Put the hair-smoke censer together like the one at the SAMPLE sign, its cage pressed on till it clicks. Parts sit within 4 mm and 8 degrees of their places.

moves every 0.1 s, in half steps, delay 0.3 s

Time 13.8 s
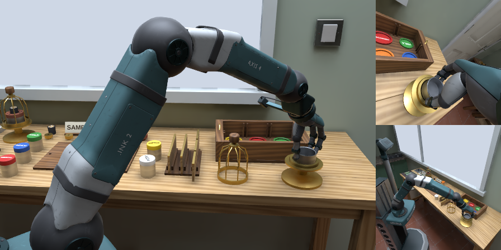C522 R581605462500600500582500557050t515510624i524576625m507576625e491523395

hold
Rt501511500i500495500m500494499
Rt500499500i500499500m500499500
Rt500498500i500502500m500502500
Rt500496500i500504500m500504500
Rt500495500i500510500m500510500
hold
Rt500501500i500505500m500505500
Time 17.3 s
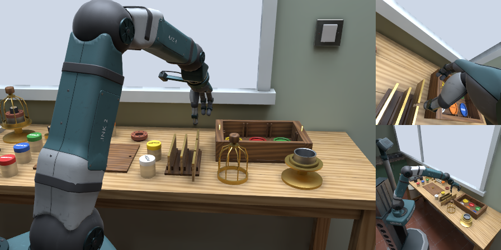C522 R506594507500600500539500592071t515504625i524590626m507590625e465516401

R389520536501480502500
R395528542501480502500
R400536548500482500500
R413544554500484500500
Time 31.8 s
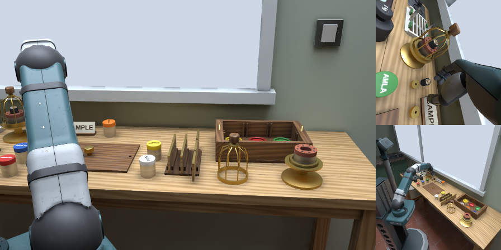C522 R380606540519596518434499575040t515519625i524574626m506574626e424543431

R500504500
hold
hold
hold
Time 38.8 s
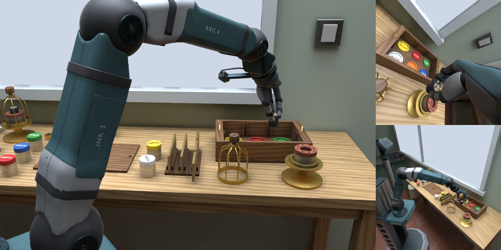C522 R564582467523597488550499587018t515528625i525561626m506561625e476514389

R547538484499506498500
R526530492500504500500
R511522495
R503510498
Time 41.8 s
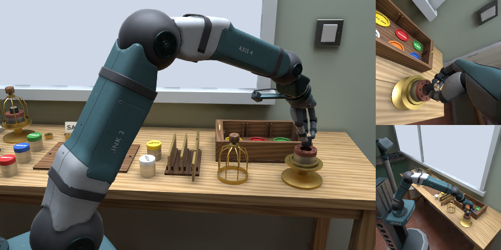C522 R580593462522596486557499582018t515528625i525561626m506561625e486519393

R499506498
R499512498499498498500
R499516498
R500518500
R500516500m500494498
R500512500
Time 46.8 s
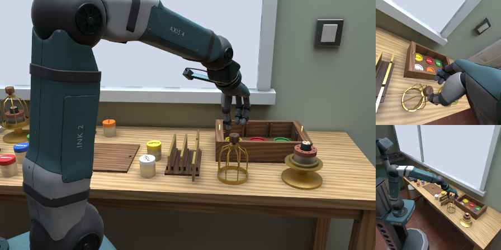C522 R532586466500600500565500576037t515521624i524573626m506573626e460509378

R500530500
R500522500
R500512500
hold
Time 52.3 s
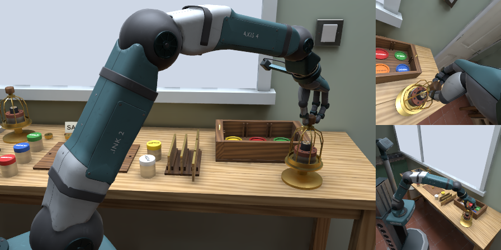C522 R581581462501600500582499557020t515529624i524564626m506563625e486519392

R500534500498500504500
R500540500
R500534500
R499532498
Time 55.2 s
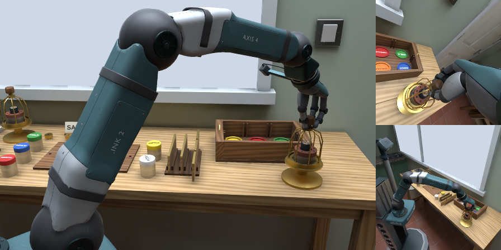C522 R580584461500600500582499557016t515530624i524561625m506561625e486519392

Rt500508498i500497499m500496499
Rt500499500i500501500m500501500
Rt500498500i500502500m500503500
Rt500496500i499504500m500505500
R499500498t500489500i500513500m500512500
Rt501488499i500514499
Rt501493500i500509500
Rt500499500i500502500
hold
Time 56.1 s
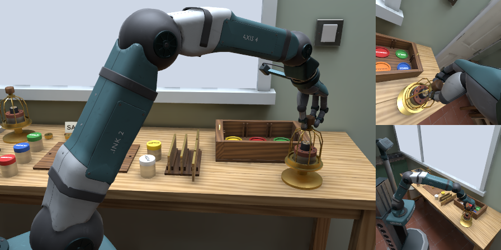C522 R580584461500600500582500557032t515523624i524570626m506569625e486519392

hold
R501492502i500499500
R501478502
R498460501
R497442500
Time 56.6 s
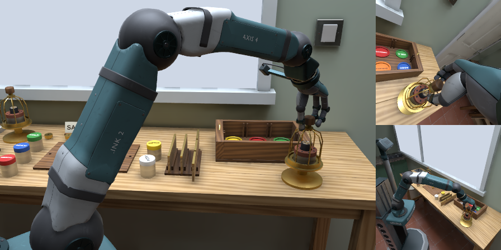C522 R580584461500600500582500557040t515519624i524575625m506574625e486519392

R483430490
R464428474
R448440463
R442458460
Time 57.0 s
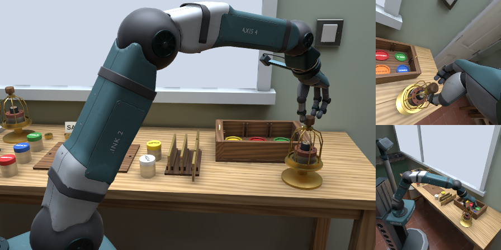C522 R580574461500600500582500557039t515519624i524574625m506574625e485518391

R448476463
R455486468
R468494476
R480498485
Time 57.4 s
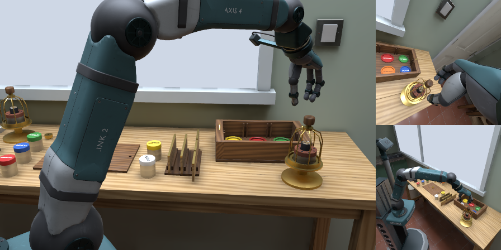C522 R569563454500600500582500557039t515519624i524574625m506574625e473512383

R490500492
hold
hold
R500500500
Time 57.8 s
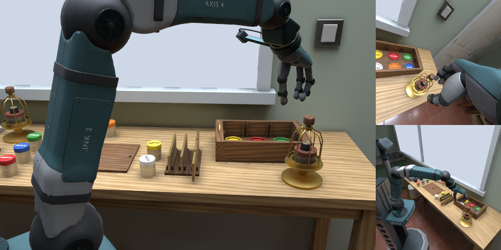C522 R563562450500600500582500557039t515519624i524574625m506574625e468510379

hold
hold
hold
hold
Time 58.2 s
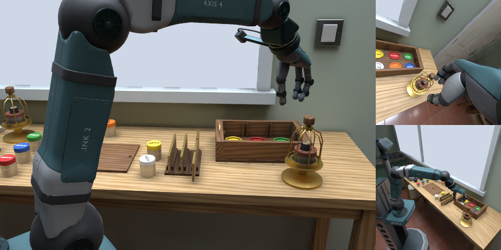C522 R563562450500600500582500557039t515519624i524574625m506574625e468510379

hold
hold
hold
hold
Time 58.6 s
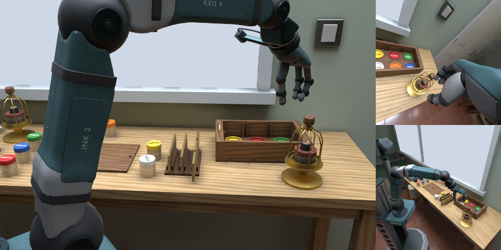C522 R563562450500600500582500557039t515519624i524574625m506574625e468510379

done
